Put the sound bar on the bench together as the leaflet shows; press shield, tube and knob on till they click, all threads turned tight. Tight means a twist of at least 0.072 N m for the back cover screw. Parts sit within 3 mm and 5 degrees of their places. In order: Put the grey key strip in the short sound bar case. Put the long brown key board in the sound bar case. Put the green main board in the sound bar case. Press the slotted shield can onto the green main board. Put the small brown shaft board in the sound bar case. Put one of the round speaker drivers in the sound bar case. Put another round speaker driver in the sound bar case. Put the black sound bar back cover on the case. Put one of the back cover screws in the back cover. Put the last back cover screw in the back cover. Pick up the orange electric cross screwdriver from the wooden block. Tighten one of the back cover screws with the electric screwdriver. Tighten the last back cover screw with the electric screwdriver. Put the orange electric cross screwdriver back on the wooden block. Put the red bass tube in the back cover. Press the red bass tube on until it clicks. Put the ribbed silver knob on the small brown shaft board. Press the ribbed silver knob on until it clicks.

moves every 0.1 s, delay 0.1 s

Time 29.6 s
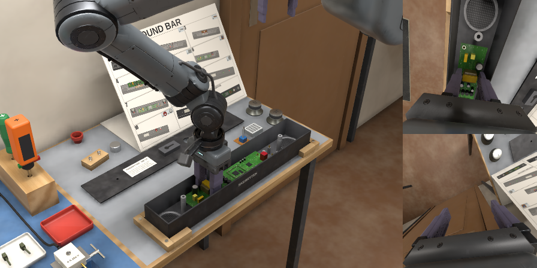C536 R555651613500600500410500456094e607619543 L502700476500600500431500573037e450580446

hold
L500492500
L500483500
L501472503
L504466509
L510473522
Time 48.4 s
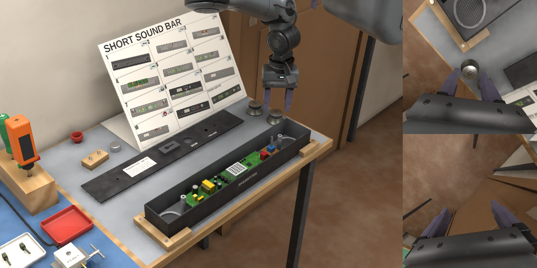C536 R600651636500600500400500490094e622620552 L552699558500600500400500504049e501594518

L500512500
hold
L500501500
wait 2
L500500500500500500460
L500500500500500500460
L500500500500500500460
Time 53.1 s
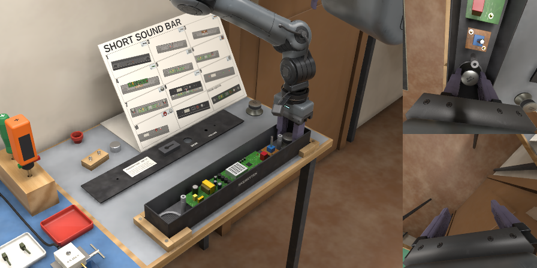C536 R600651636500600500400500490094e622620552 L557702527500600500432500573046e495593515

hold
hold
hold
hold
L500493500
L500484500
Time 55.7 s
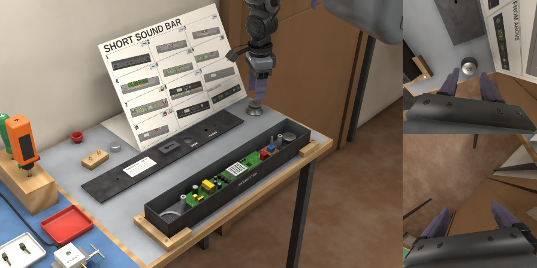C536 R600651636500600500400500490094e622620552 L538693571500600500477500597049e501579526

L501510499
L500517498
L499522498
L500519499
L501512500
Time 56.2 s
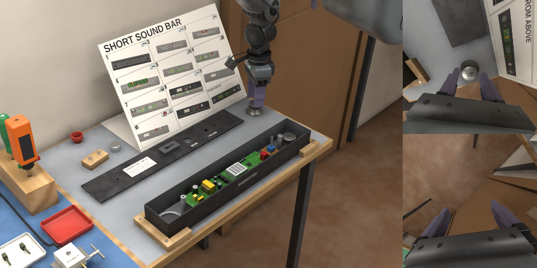C536 R600651636500600500400500490094e622620552 L538700571500600500477500597049e504584525

L500506501
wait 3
L500500500500500500460
L500500500500500500460
L500500500500500500460
hold
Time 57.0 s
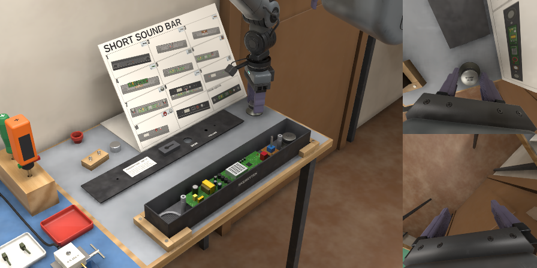C536 R600651636500600500400500490094e622620552 L538704571500600500477500597049e506586524

hold
L500500500500500500460
hold
hold
L500495499e498494502
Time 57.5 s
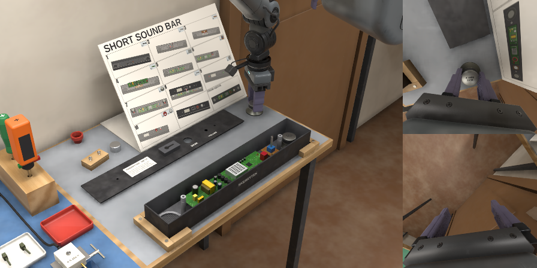C536 R600651636500600500400500490094e622620552 L538704571500600500477500597037e506586524

L500487499e493488503
L496481495500499500500
L492479486500498500500
L486481473500497500500
L481486461500495500500
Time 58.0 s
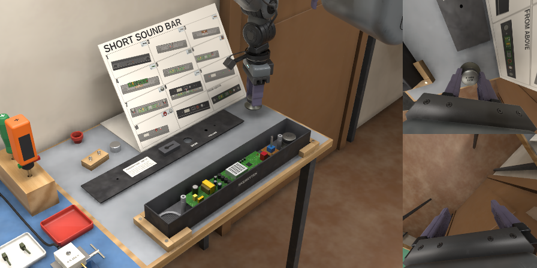C536 R600651636500600500400500490094e622620552 L536695566500600501475499597037e499580524

L477489454499494500500e457489478
L476491451499494499500e459490475
L476491452500494500500e461491472
L477490452500494500500e463492469
L477490453499494500500e466491468
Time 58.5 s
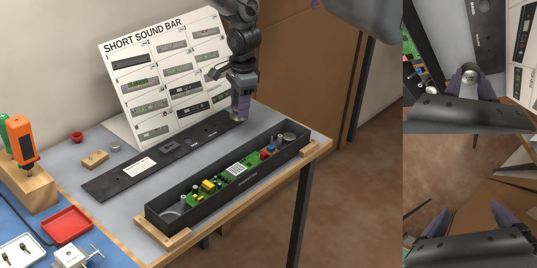C536 R600651636500600500400500490094e622620552 L523689541500600501464499593037e476574512

L476491453499494500500e468491465
L477491452500494500500
L477491451500493500500e469499450
L476491452499493500500e471499446
L476491452499494500500e475499441
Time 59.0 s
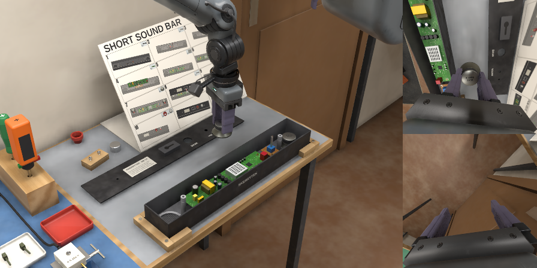C536 R600651636500600500400500490094e622620552 L510684514500600500453500588037e458571490

L476490453500494500500e479496436
L476490452500494500500
L477490453500494500500e490490431
L477491452500494500500e496488426
L476491451500494500500
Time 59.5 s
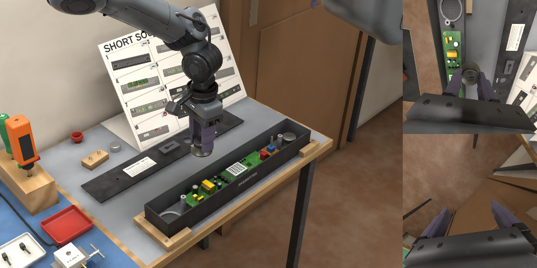C536 R600651636500600500400500490094e622620552 L497679488500600500443500582037e447568454

L475491452500494500500
L476493453500494500500
L478496453500494500500
L480506459500494500500
L484522468500496500500
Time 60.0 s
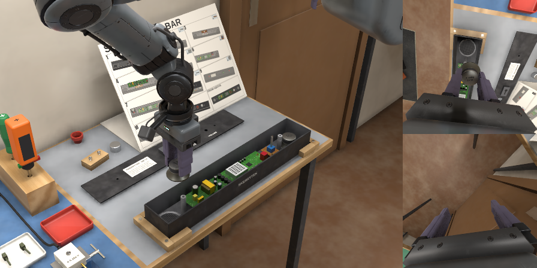C536 R600651635500600500400500490094e622620552 L484675462500600500434500575037e454557415

L489528481500498500500
L495524491
L498516497
hold
hold
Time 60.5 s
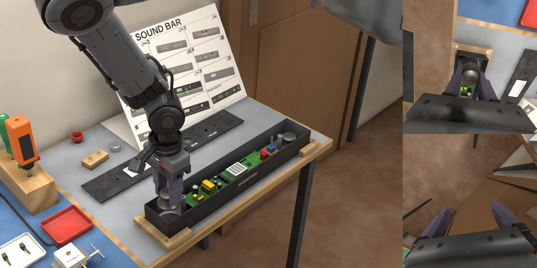C536 R600651636500600500400500490094e622620552 L480687454500600500432500573037e454557414

L500499501500499500500
hold
L500500500
L500503500
L500507500
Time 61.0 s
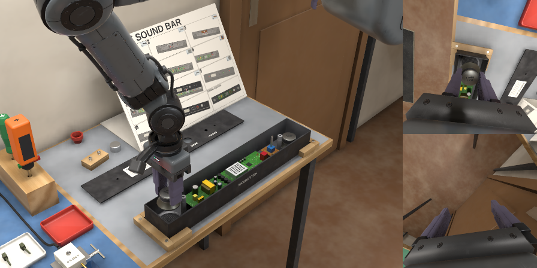C536 R600651636500600500400500490094e622620552 L480687455500600500431500573037e454557414

L500515500
L500524499e495515518
L500527500e496520519
L501523499
L500516500
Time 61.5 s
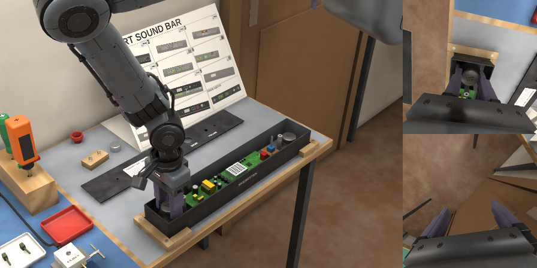C536 R600651636500600500400500490094e622620552 L480698455500600500431500573037e452564422

L500511500
L500507500
hold
hold
L500501500500500500510
L500501500500500500506
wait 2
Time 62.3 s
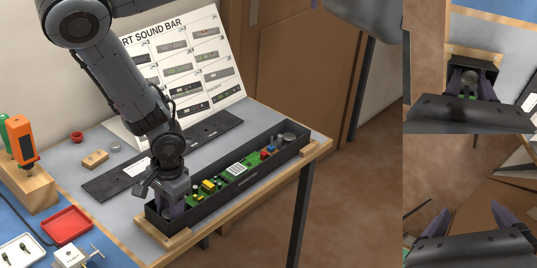C536 R600651636500600500400500490094e622620552 L480703455500600500431500573037e451568425

hold
hold
hold
hold
L500491500
L499481500
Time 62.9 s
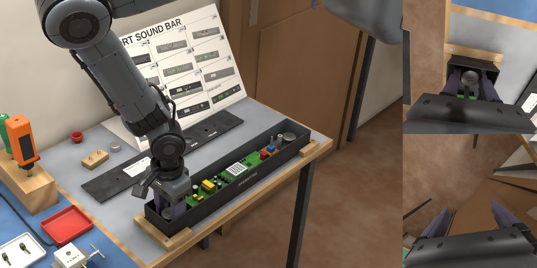C536 R600651636500600500400500490094e622620552 L480702455500600500431500573043e451568426

L499469502
L500462507
L499469519
L498481532
L498492545
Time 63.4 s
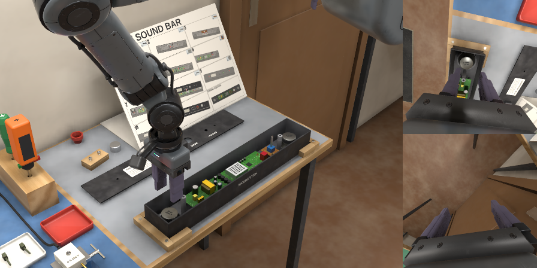C536 R600652635500600500400500490094e622620552 L480687460500600500431500573043e453559417

L498499552499500500497
L497502555
L497503555e492517547
L497503553e495514548
L497502554e498512547
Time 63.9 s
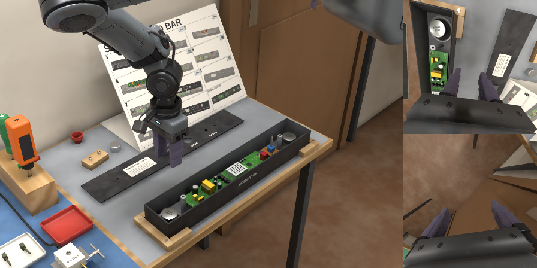C536 R600651636500600500400500490094e622620552 L478686489500600500431500573041e448568437

L498502554e501512545
L498503552e504511545
R500501500500501500500 L498508546
R500500500 L498514537
R500500500500500500500 L499518521
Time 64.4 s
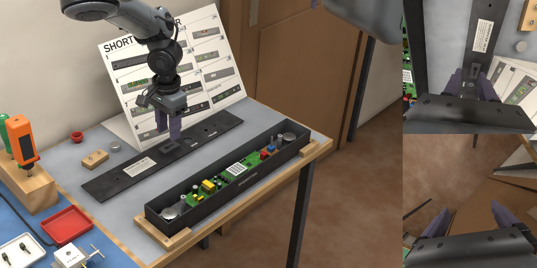C536 R600651636500600500400500491094e622620552 L477689517500600499431501573040e450574462

R500500500 L499517509
L499511501
hold
L500500500
hold
L500501500
L500505500
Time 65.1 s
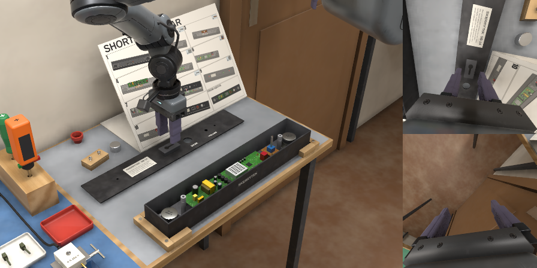C536 R600651636500600500400500491094e622620552 L477695521500600500431500573040e452579468

L500510500
L500517500
L500521500
L500518500
L500512500
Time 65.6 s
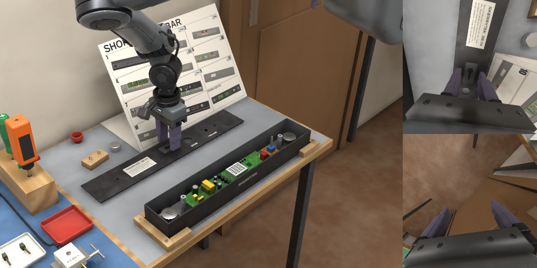C536 R600651636500600500400500491094e622620552 L477702521500600499431501573040e454583470

L499506500
hold
hold
hold
L500500500501500500461
hold
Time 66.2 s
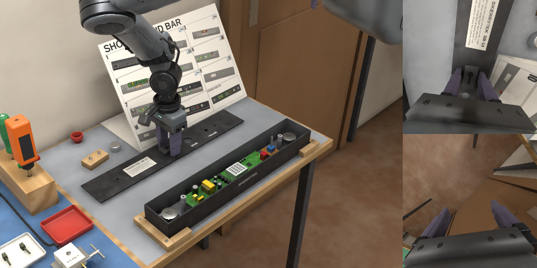C536 R600651636500600500400500491094e622620552 L477705521500600500431500573040e455585471

hold
hold
hold
hold
hold
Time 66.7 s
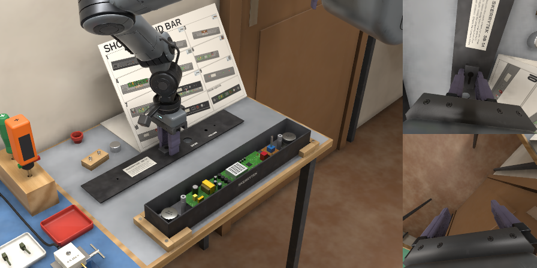C536 R600651636500600500400500491094e622620552 L477705521500600500431500573028e455584470

hold
L500495500
L501487500
L506478497e494487496
L516473490
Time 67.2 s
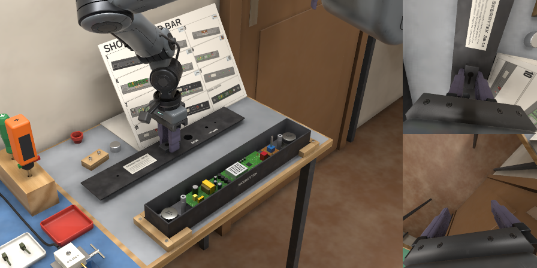C536 R600651636500600500400500491094e622620552 L477702520500600501431500573028e454583470

L527473483
L537476477
L542477475
L543477475
L539481476e500499502
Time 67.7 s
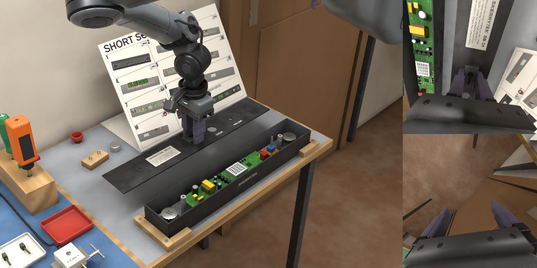C536 R600651636500600500400500491094e622620552 L495688509500600501431499573028e451578464

L534486480
L525495486
L514506491
L505510496
hold
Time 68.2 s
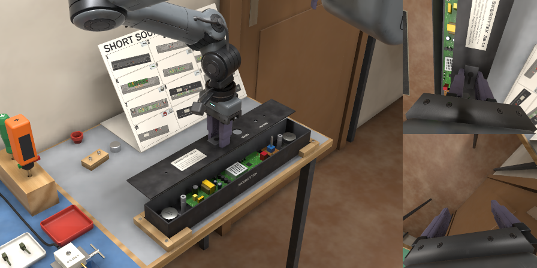C536 R600651636500600500400500491094e622620552 L509685501500600500431500573028e452580465

hold
hold
L504500496
L510500491
L517501484
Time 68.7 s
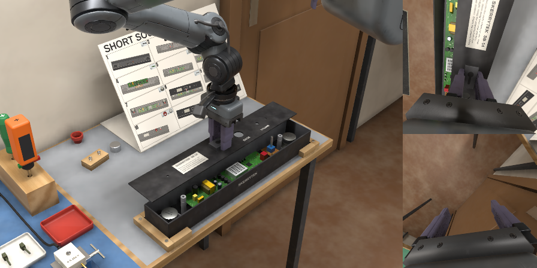C536 R600651636500600500400500491094e622620552 L510686500500600500431500573028e452581465

L520501479
L518501482
L512500488
L506499495
hold
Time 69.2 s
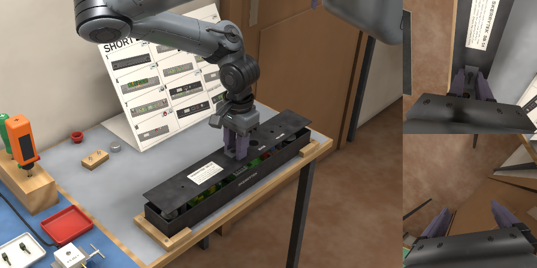C536 R600651636500600500400500491094e622620552 L518686491500600501431500573028e454585465

L500500500
hold
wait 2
L499501500
L499504500
L500507499
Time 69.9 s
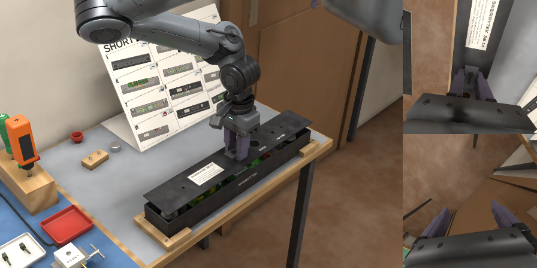C536 R600651636500600500400500491094e622620552 L518687491500600501431500573028e454586465

L500509500
L500509500
L500508500
L500507500
L500504500
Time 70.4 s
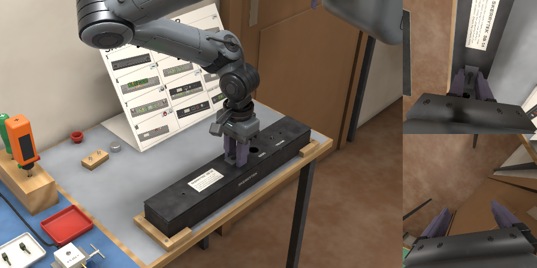C536 R600651636500600500400500491094e622620552 L519692491501600501432500573028e455588464

L500502500499500501500
hold
hold
L500501500500500500510
L499501500500500500509
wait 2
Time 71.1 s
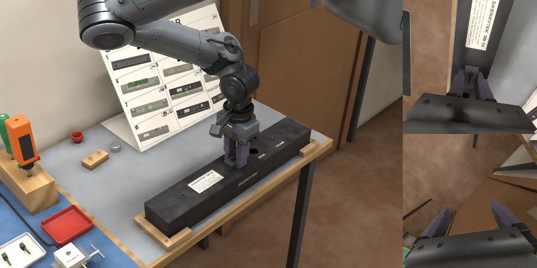C536 R600651636500600500400500491094e622620552 L519692491500600500432500573028e455588465

L500501500
hold
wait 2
L500492500e498494504
L499483500
L491475503
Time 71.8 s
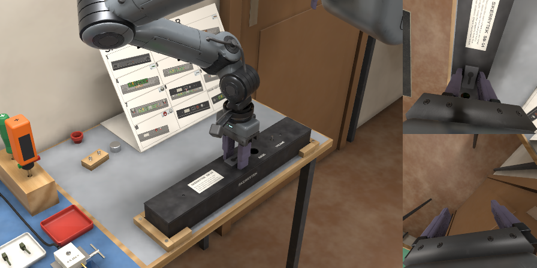C536 R600651636500600500400500491094e622620552 L519691491500600500432500573037e455587465

L482473505
L469483508
L458496511500500500484
L452504513
L450507514
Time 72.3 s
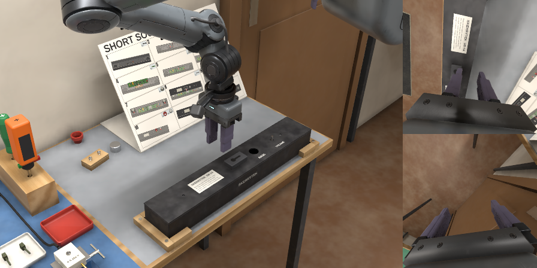C536 R600651636500600500400500491094e622620552 L505682494500600500432500573037e450577458

L450508514
L449507514
L448507514e498491497
L449508514
L449508514
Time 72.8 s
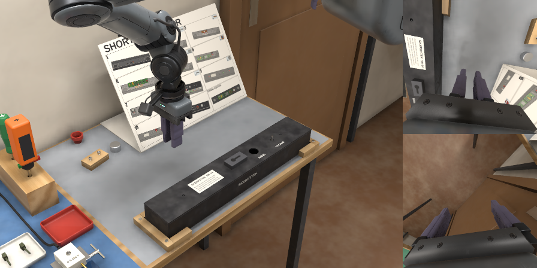C536 R600651636500600500400500491094e622620552 L477686502500600500432500573021e448571451

L449507514
L449507514
L450507514
L451507514
L454507513
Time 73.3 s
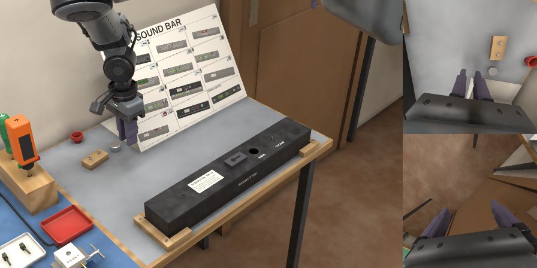C536 R600651636500600500400500491094e622620552 L449690510501600500432500573021e448571454

L465505510
L478504506
L489502502
hold
hold
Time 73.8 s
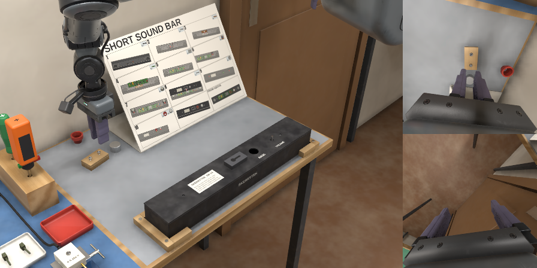C536 R600651636500600500400500491094e622620552 L433692515501600500432500573021e449574461

hold
L500505500
L500512500
L501518500e504508511
L501521501
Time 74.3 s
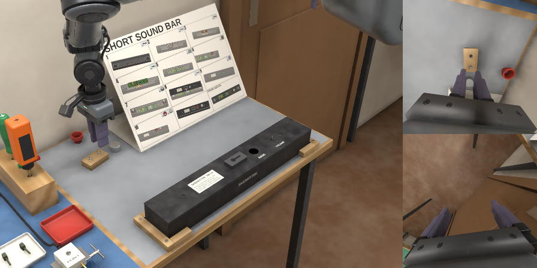C536 R600651636500600500400500491094e622620552 L433696515500600500432500573021e450575462

L500518501
L500513500
L499506500
hold
hold
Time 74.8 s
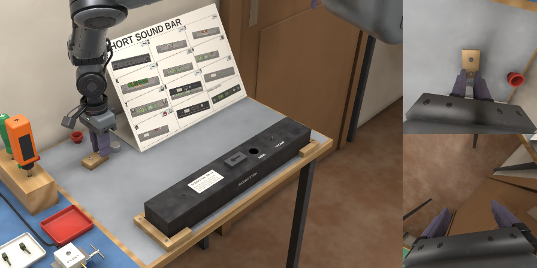C536 R600651636500600500400500491094e623620552 L433703515500600500432500573021e452580467

hold
L500500500500500500480
hold
hold
hold
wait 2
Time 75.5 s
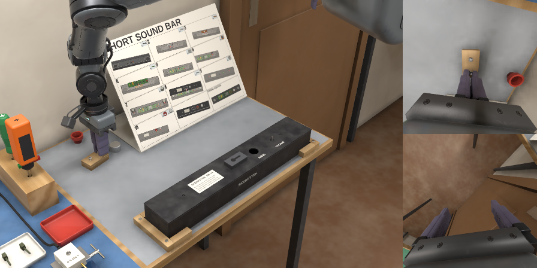C536 R600651636500600500400500491094e623620552 L433703515500600500432500573008e452580467

L500496500
L500489500
L504485498500504500500
L512487495500510500500
L522490491499517500500
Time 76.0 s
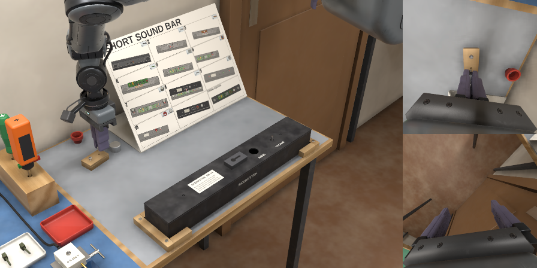C536 R600651636500600500400500491094e623620552 L434698514500600501435500576008e451577464

L533492489499526500500
L541493488500532500500
L544493488500534500500
L544492489500534500500e497491494
L544492491500535500500
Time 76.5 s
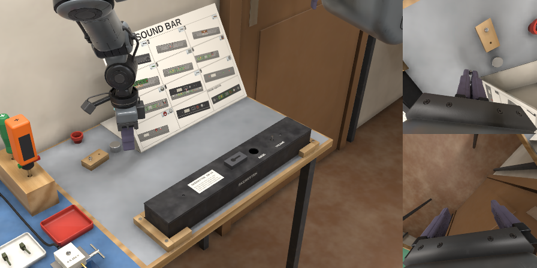C536 R600651636500600500400500491094e623620552 L454694508499600500484500599008e448572457

L544492492500535499500
L545493493499534499500
L546493495499534500500
L546493498500535500500
L545493500500535500500e503502521
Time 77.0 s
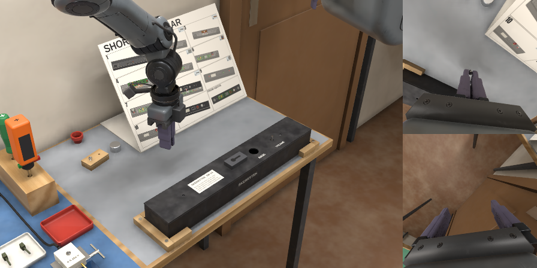C536 R600651636500600500400500491094e622620552 L479689504499600500549500587008e448570458

L545492501500534500500e504501526
L545492503500534499500e506503529
L546493504500534499500e509506533
L545493505500534500500e513507539
L545492507500534500500
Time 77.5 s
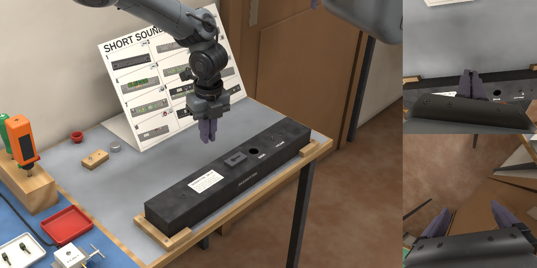C536 R600651636500600500400500491094e623620552 L504685505500600500592500539008e451572472

L544492509499534500500
L544493511499534500500
L544493513500534500500
L543492514500534500500
L542493515500534500500e535499544
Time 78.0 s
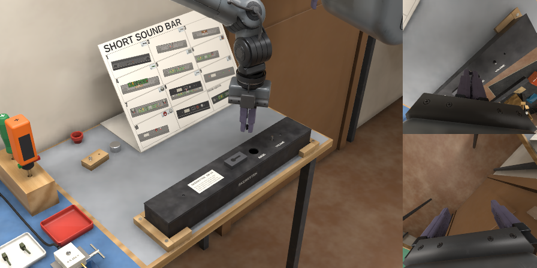C536 R600651636500600500400500491094e622620552 L529681511500600500596500474008e463575497

L541495516500533500500e537498541
L535502513500528500500e534502531
L526514510500521499500
L515521506500513499500
L506521503500506500500
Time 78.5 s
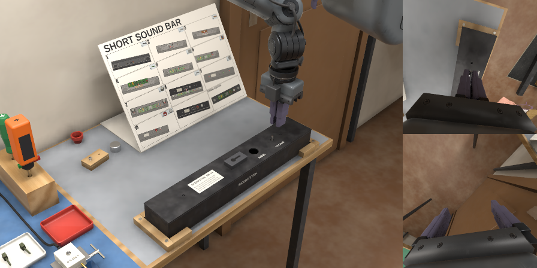C536 R600651636500600500400500491094e623620552 L547683518500600500570500429008e482577515

L502514501
L500506501
hold
hold
L500500499
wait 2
